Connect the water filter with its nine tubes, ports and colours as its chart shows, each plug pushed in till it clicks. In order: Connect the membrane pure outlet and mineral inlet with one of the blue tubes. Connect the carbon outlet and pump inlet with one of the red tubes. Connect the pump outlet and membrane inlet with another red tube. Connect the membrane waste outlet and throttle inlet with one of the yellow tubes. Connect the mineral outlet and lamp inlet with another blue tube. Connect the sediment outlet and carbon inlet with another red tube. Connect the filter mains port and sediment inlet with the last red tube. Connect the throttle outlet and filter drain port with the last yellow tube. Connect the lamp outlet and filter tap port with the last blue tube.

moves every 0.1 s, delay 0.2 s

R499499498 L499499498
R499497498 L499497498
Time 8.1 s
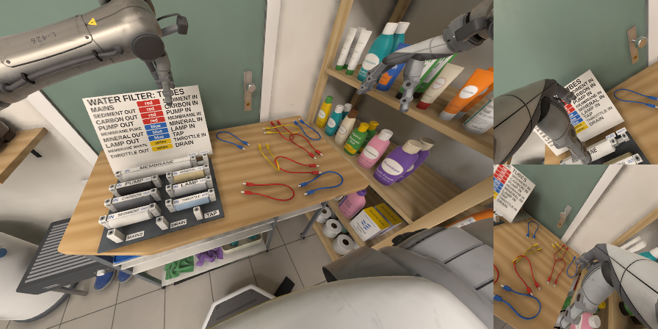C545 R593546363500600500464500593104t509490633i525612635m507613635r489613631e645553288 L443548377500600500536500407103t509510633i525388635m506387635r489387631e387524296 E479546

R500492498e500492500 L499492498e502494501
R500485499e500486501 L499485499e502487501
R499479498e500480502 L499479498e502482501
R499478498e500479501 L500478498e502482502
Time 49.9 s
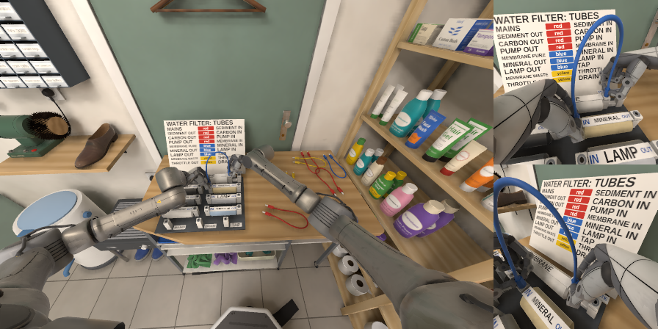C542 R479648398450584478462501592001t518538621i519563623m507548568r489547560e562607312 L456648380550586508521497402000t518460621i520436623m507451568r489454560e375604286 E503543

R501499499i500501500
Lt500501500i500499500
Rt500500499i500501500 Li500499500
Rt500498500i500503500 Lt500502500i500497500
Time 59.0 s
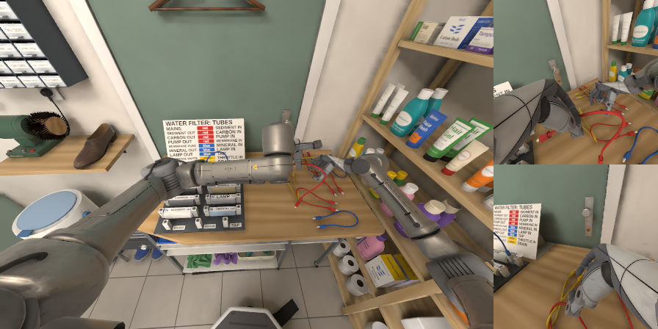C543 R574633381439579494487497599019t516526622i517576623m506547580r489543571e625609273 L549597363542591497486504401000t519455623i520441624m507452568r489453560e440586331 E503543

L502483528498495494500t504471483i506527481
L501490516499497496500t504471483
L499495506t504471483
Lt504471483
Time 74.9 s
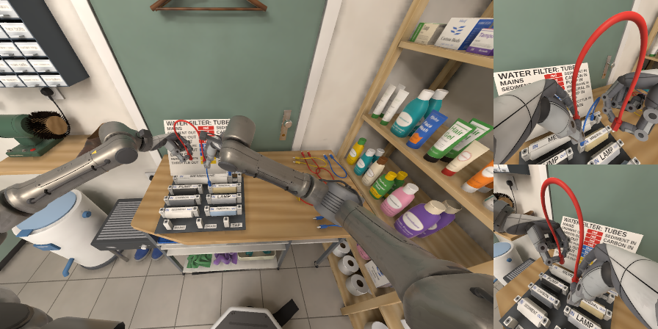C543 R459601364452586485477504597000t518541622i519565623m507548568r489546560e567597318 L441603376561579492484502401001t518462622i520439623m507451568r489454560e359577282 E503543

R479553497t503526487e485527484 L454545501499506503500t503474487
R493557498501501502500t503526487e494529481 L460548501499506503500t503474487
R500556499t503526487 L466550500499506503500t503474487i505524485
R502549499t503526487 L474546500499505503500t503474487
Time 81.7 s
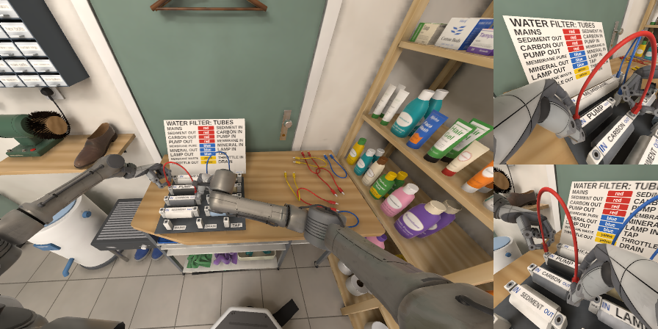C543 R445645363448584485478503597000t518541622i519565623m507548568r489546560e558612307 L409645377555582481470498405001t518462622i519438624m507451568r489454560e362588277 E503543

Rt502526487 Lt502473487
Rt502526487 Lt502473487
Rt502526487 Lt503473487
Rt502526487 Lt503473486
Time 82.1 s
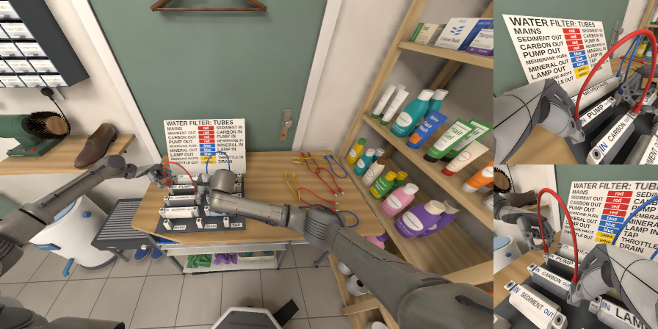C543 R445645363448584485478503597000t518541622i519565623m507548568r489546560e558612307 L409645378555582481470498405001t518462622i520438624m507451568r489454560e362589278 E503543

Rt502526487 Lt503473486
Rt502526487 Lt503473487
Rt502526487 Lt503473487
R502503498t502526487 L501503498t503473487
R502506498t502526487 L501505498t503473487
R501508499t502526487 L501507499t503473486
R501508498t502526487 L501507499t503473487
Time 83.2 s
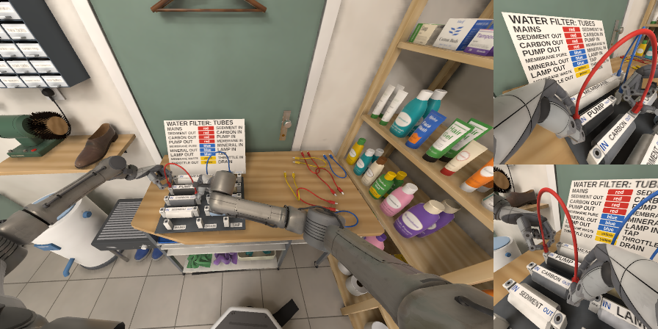C542 R445647364447584486478502597000t518541622i519565623m507548568r489546560e557613307 L409647379555582482470499405001t518462621i520438623m507451568r489454560e362590279 E503543

Rt503526487 L500506498t503474489i505525484
Rt503526487 Lt503474489
Rt502521490i504479488 Lt502479492i504521488
R501503498t501508497i502491496 L500503498t501492497i502509496
R501500498t500499500i499500500 L500500498t500500499i501500500
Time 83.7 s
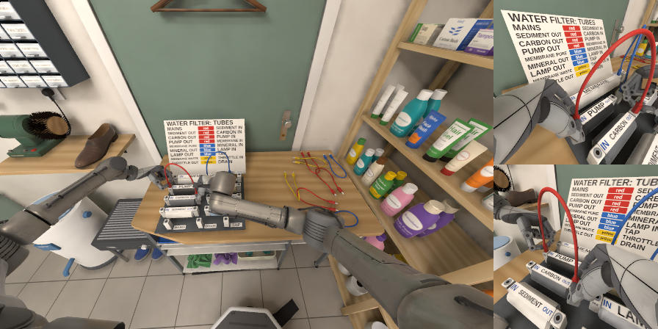C542 R444648364448584486478503597000t518541622i519565623m507548568r489546560e557613307 L409648379555582481470499405001t518462621i519438623m507451568r489454560e363590279 E503543

R501499499i499500500 Lt500501500i500499500
Rt500499500i499501500 L501499498t500501500
Ri500501500 Lt500501500i500499500
Rt500498500i500502500 Lt500502500i500498500
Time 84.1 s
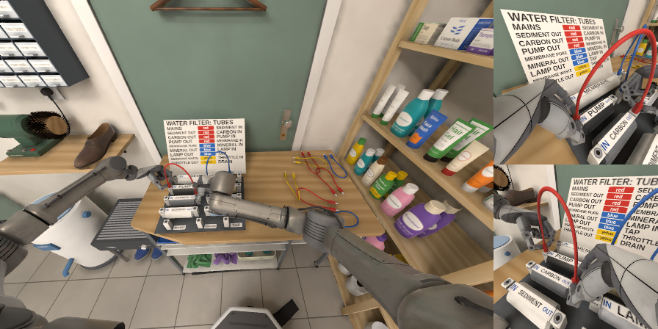C543 R445648363448584485478503597002t518539622i518566623m507548568r489546560e557613306 L409648378554582481470498405003t517464621i520437624m507451568r489454560e363590278 E503543

Rt499493500i500504500m500499503r500499503 Lt499506500i499492499m500501503r500501503
R501498498i499505500m500499506r500498506 Lt498510501i498488499m500501506r500501506
R504494499i499503500m500500506r500497507 L499496499i498491500m500500506r500501506
R507488501i500499500m500500507r500498507 L497492500m500500506r500501506
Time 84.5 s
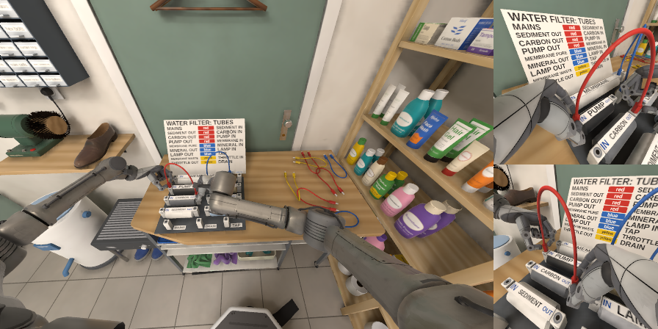C543 R445648363448584485478504597006t517536622i518569623m507548569r489546561e557613306 L409648377555582481470498405008t517466621i519433624m507451569r489454561e363590277 E503543

R514476502m500500506r500499505 L491483502t500501500m500501506r500501505
R521465504m500500505 L487475504m500501505r500501504
R519450503r500500502 L486465504
R515439502500501499500 L489456503
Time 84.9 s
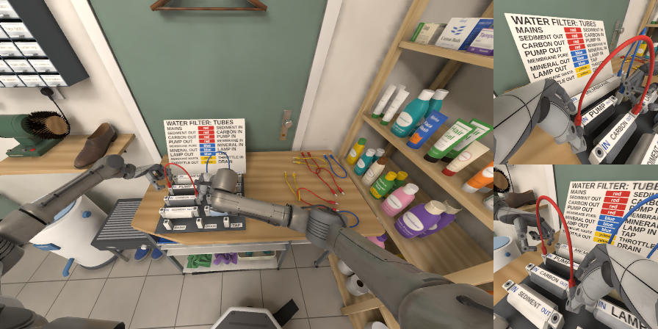C543 R448643363448584485478503597011t517532622i518571623m507547578r489543570e561612307 L407645378555582481470498405020t516474622i517424623m507452577r489456569e362588277 E503543

R521437504498503497500e512467523 L495448502
R533444507496506495500e517466522 L505445501
R550461511495510493500e525472515 L522450504500501500500
R563479514494514491500e530479508 L538461507
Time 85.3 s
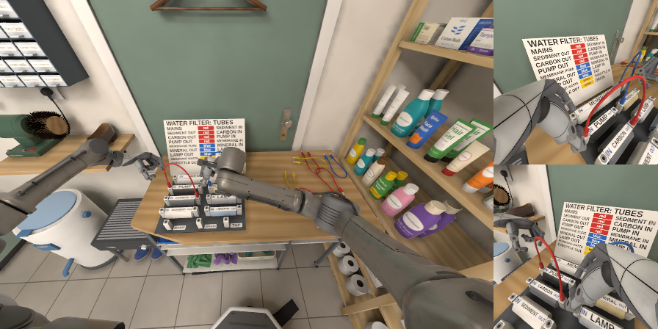C543 R456621365449585486480504598011t517532622i518570623m507547580r489543571e567602314 L402628380554582481470498405019t516474622i517424624m507453580r489456571e359580278 E503543

R569492516493516490500e532484503 L550476510500501499500
R569497517493516490500e531485501 L555487511
R568499517494516490500 L557495512501501499500
R568498516495517490500 L557498512501501499500
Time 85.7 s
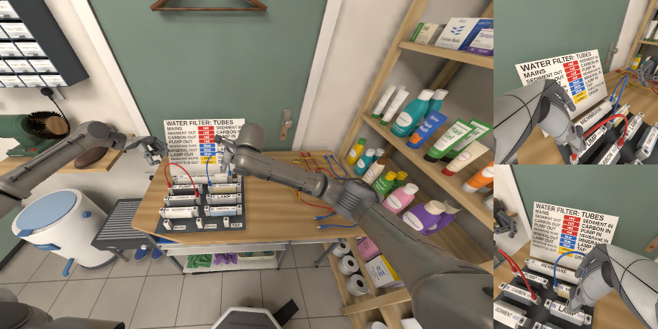C543 R480610371456589488500513599011t517532622i518570623m507547580r489543571e580594318 L416611383554582481469498405019t516474622i517424624m507453580r489456571e359574283 E503543

R569498515495517489500 L558500511501501499500e523512529
R570499516495517490500 L559499511501501499500e525510530
R571499517496518490500 L559499511501501499500
R570499516496518490500 L558499511
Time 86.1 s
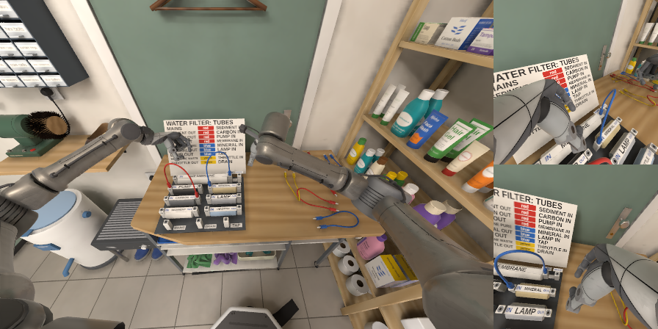C543 R508610378465593491526519595011t517532622i518570623m507547580r489543571e593589316 L440610388555581480467499406019t516474622i517424624m507453580r489456571e367578294 E503543

R569499516497518490500e522485496 L557499512501500499500
R569499516498518490500e521484496 L557499512501501499500
R569499516498518491500e519486495 L558500511501501499500
R570499516499518491500e515488496 L558500511
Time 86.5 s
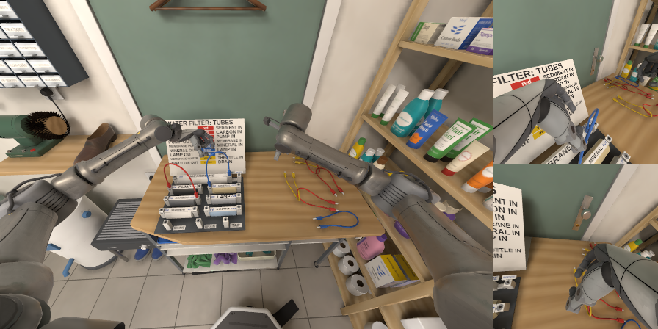C543 R537610386476597493552519583011t517532622i518570623m507547580r489543571e603584313 L464610394556580479466500406019t516474622i517424624m507453580r489456571e378582306 E503543

R570499516499519491500e513489496 L558499511501500499500
R569499515500519491500e511489497 L557499512
R567502515501518491500e508490499 L557500512501501499500
R567506515501518491500e505493499 L557500512502501499500
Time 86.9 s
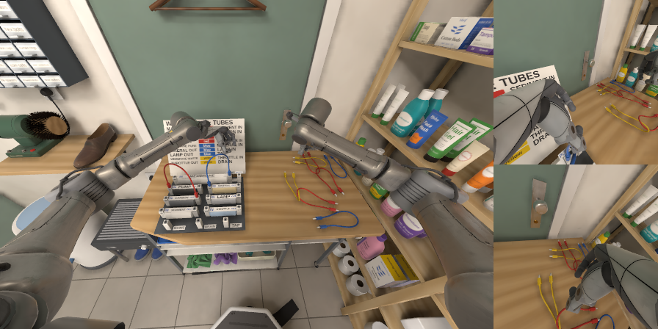C543 R567610393486599495574513566011t517532622i518570623m507547580r489543571e611579311 L488610399556580479464500407019t516474622i517424624m507453580r489456571e395586318 E503543

R559520513501516493500e501501499 L555503512
R549536511502513494500e496511499 L553509511501500499500
R530552506501508495500e492518498 L545520509
R514560502 L537531507501500499500
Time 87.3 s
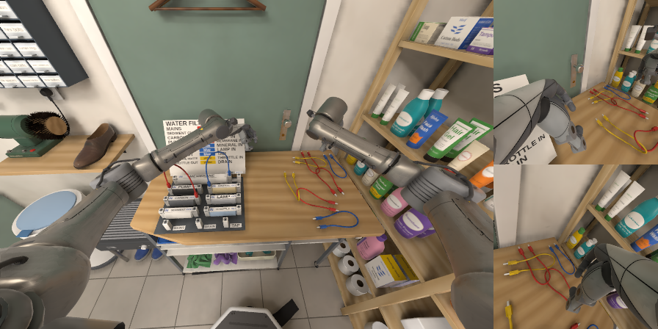C543 R594614400496600498589505546011t517532622i518570623m507547580r489543571e614576309 L512611405557579478462502407019t516474622i517424624m507453580r489456571e414586326 E503543

R504559499 L523537505
R500555498 L511538502
R498542498 L503532500
R498528498 L500522499
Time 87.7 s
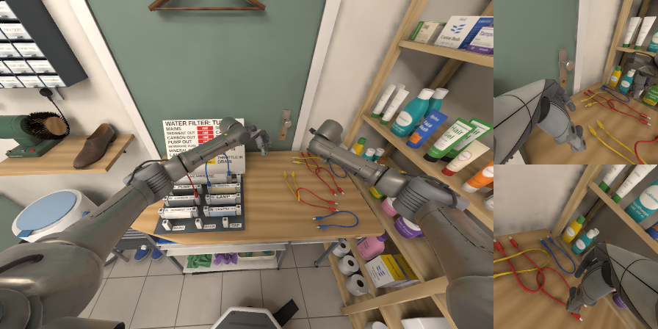C543 R603640402500600498592501539011t517532622i518570623m507547580r489543571e609587307 L529624408557579478461502408019t516474622i517424624m507453580r489456571e432591328 E503543

R498514498 L498511499
R499504498501500500500
R499499499
hold
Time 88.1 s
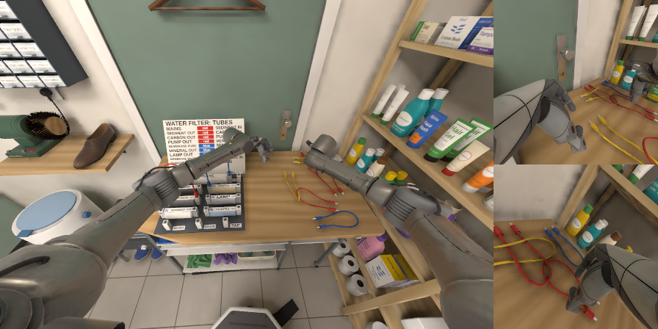C543 R603650401500600498592501539011t517532622i518570623m507547580r489543571e608591306 L530632408558579478462502408019t516474622i517424624m507453580r489456571e434594327 E503543

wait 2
R498499499 L498500498
R497499499 L497500498
hold
R498498498
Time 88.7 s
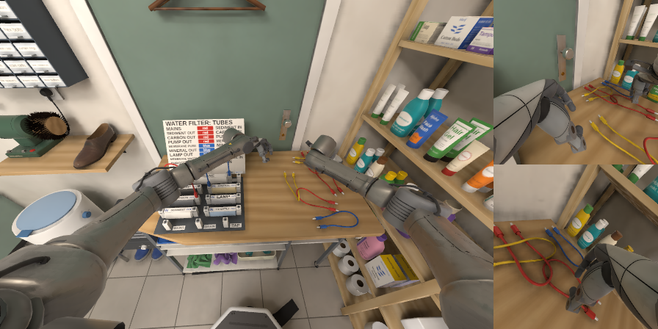C543 R603651402500600499592501539011t517532622i518570623m507547580r489543571e607591306 L530632409558579479462503407019t516474622i517424624m507453580r489456571e434594327 E503543

L498499498
hold
R499500499
R498506498501501500500
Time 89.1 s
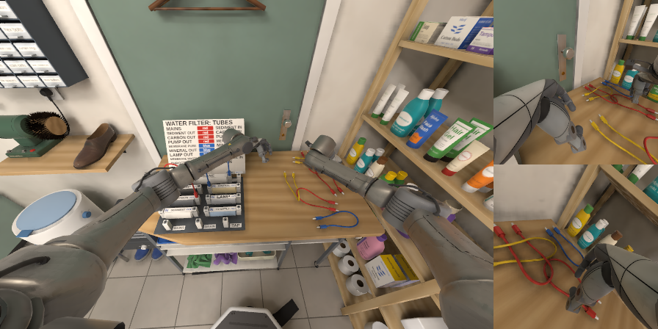C543 R602650402500600499592501539011t517532622i518570623m507547580r489543571e607591306 L529633408558579479462503407019t516474622i517424624m507453580r489456571e433594327 E503543

R497514498501502500500
R497523498e488508503
R498527498501501499500e487508503
R500524498501501499500
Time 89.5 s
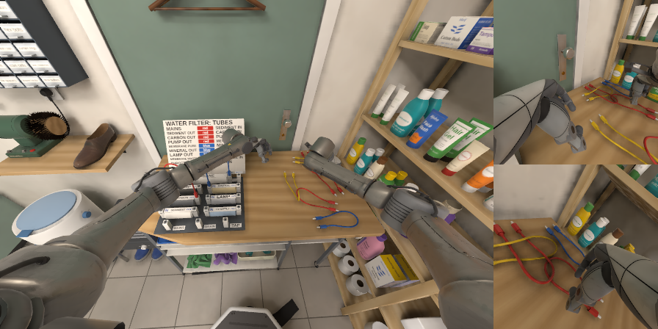C543 R602654402500600500593500538011t517532622i518570623m507547580r489543571e606593306 L529633408558579479462503407019t516474622i517424624m507453580r489456571e433594327 E503543

R501519498
R501513499
R500507499
R499502499
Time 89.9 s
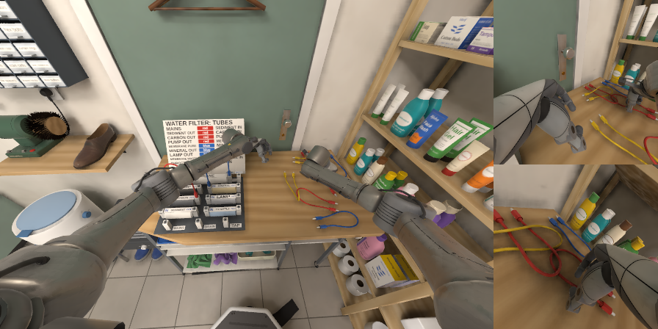C543 R602664401500600500593500537011t517532622i518570623m507547580r489543571e602596306 L529633408558579479462503407019t516474622i517424624m507453580r489456571e433594326 E503543

hold
Rt500500501
hold
Rt500501500i500499500
Rt501504500i500496501
Rt501505500
R499500498t501505500i500496500
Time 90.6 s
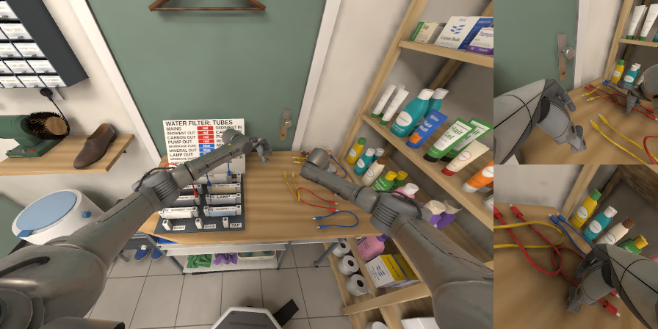C543 R602666402500600500593499537011t517532622i518570623m507547580r489543571e601597306 L529633409558579479462503407019t516474622i517424624m507453580r489456571e433594327 E503543

Rt501505500i501495500
Rt501505500i501495500
R499500499t501505500i501495500
Rt501505500i500495500
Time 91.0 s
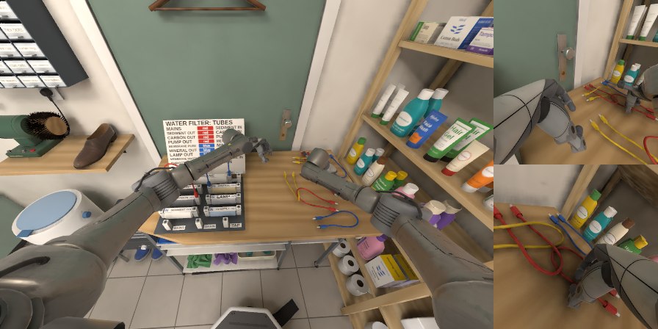C543 R603666402500600501593499537003t518538622i519566623m507547580r489543571e602597306 L529633409558579479462503407019t516474622i517424624m507453580r489456571e433594327 E503543

Rt501505500
Rt501505500i500496500
Rt501506500i500495500
Rt501507499
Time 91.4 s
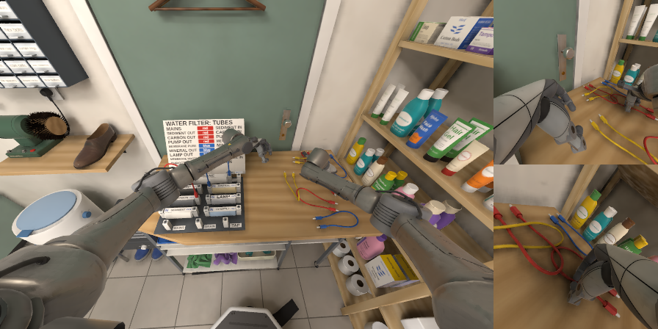C543 R603666402500600501593499537000t518542623i519562624m507547580r489543571e601597306 L529633409558579479462503407019t516474622i517424624m507453580r489456571e433594327 E503543

Rt501508497i501493497
R499501498t503519490i504483490m500500497r500501497
R499500498t504528484i506474483r500500497
Rt504530482i506473481m500500496r500500497
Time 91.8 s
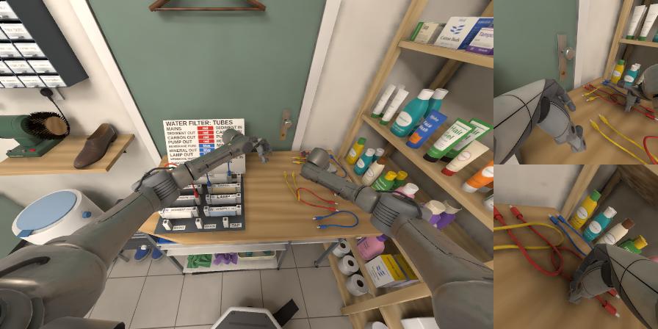C543 R603666402500600501593499537000t518544624i519561625m507547580r489543571e602597307 L529633409558579479462503407019t516474622i517424624m507453580r489456571e433594327 E503543

Rt504530483i506473482m500500497r500500497
Rt504530483m500500497r500500497
Rt504530483m500500497r500500497
Rt504529483m500500497r500501497
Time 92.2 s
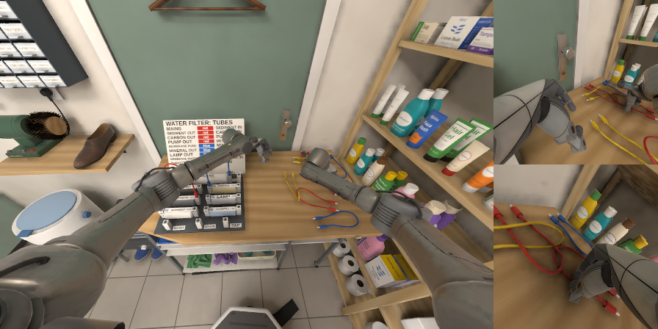C543 R602666402500600500593500537000t519545623i519560624m507547575r489543568e602597306 L529633409558579479462503407019t516474622i517424624m507453580r489456571e433594327 E503543

Rt504529483m500500497r500501497
Rt504529483m500500497r500501497
Rt504529483m500500497
Rt504529483m500501497r500501498
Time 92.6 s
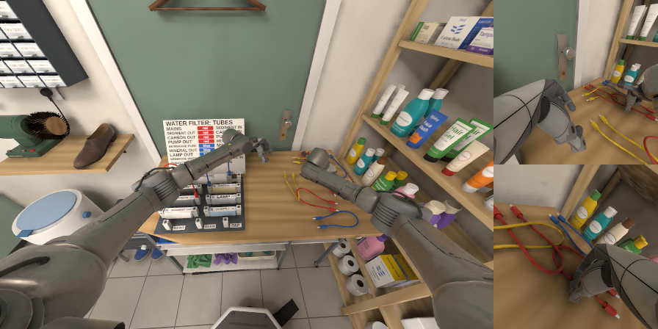C543 R602666402500600500593500537000t519545623i519560624m507547572r489544563e602597306 L529633409558579479462503407019t516474622i517424624m507453580r489456571e433594327 E503543

R499498499t504529483
R499493499t504529483r500502499
R498485498500499501500t504529483
R495474497500497502500t504529483
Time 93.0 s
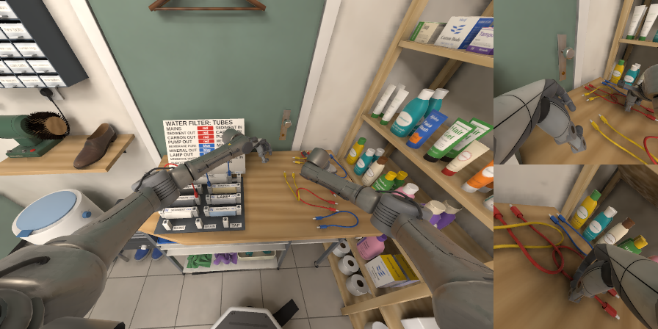C543 R602666402500600500593500537000t519545623i519560624m507548568r489545561e602597306 L529633409558579479462503407019t516474622i517424624m507453580r489456571e433594327 E503543

R491466495501494503500t504529483
R485461494502490505500t504529483
R481459493502487507500t504529483e523485493
R480458492502487508500t504529483
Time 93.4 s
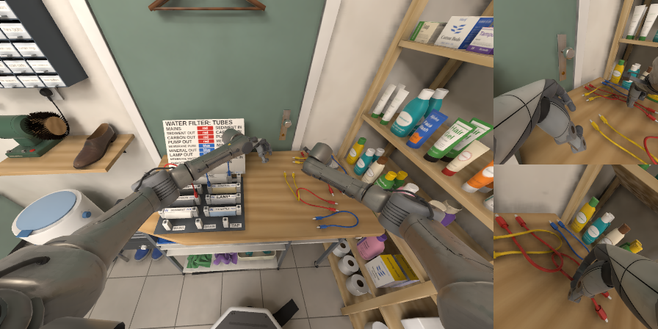C543 R600657401498600501591502541000t519545623i519560624m507548568r489547560e607594304 L529633408558579479462503407019t516474622i517424624m507453580r489456571e433594326 E503543

R479458492502486508500t504529483
R479459492503486508500t504529483
R479459492503486508500t504529483
R480459492504487508500t504529483e514485495
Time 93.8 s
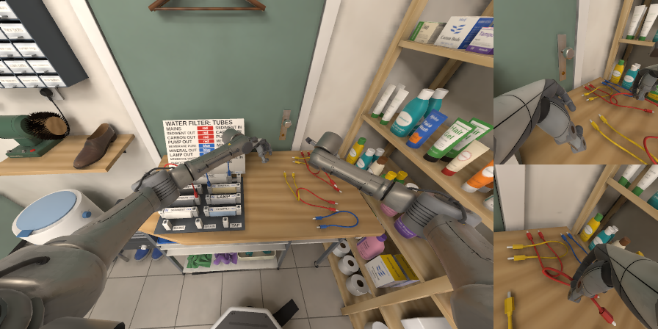C543 R592640398487599504581508558000t519545623i519560624m507548568r489547560e617589300 L529633408558579479462503407019t516474622i517424624m507453580r489456571e433594327 E503543

R479459493504487507500t504529483
R479458493504486507500t504529483
R478459492505486508500t504529483
R477458493506486508500t504529483
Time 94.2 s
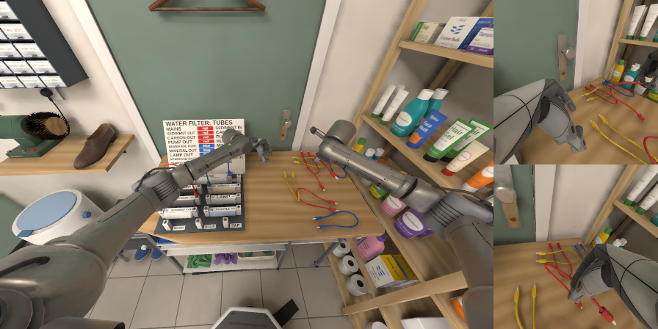C543 R583623396477597506568512573000t519545623i519560624m507548568r489547560e624583297 L529633409558579479462503407019t516474622i517424624m507453580r489456571e433594327 E503543

R474458495506486508500t504529483
R470458500507485508500t504529483e502488504
R466460504508484509500t504529483
R462463509509484509500t504529483
